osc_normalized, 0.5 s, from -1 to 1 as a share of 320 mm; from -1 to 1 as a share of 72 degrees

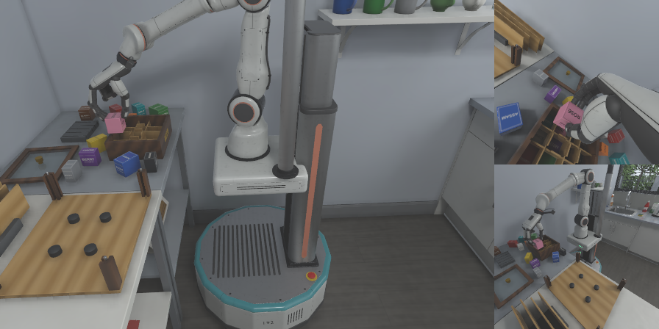R 543 -54 940, 0 0 -100, 100 3 0, 47, tips 21 32 176, 34 100 178, 9 100 178, -14 58 81, -31 59 74. Base. Camera 106 1062 1441, -3 -83 -55, -100 5 -1

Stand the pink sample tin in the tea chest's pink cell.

[-0.012, -0.059, -0.031, 0.005, -0.003, -0.023, 0.52, 0.000, 0.000, 0.000, 0.000, 0.000, 0.000, 0.000, 0.000, 0.000, 0.001, 0.005, -0.004, -0.001, 0.003, -0.005, 0.000, 0.000, 0.000]
